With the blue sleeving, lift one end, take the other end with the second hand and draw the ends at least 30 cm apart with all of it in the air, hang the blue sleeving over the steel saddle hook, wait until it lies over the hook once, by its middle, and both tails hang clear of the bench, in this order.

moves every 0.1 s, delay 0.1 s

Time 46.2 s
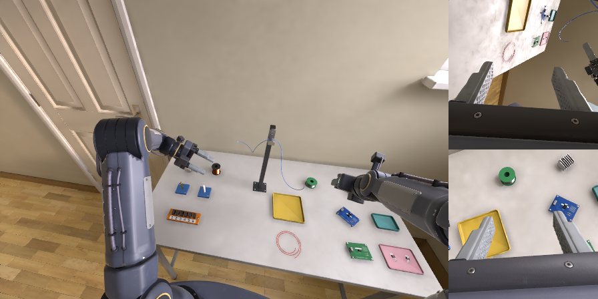C541 R606628347527577558591500458070e565534257 L484635377586550486551414505070e447558324

hold
hold
hold
hold
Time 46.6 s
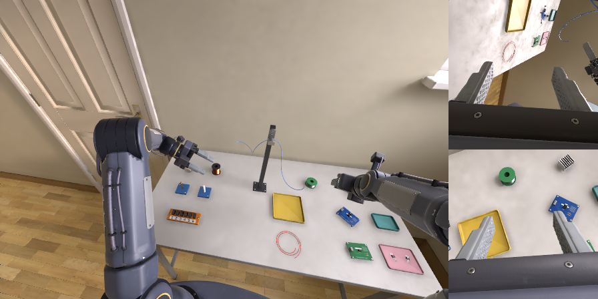C541 R606628348527577558591500458070e564534257 L484635377586550485551414505070e447558324

hold
hold
hold
hold
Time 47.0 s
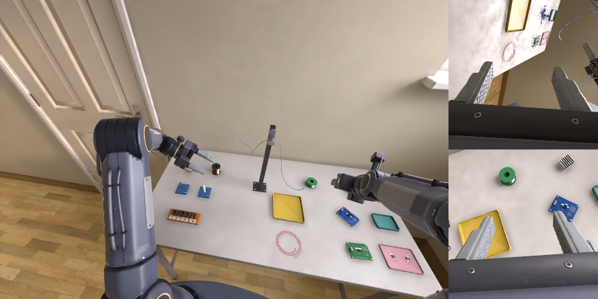C541 R606628348527577558591500458070e564534257 L484635377586550485551414505070e447558324

hold
hold
hold
hold
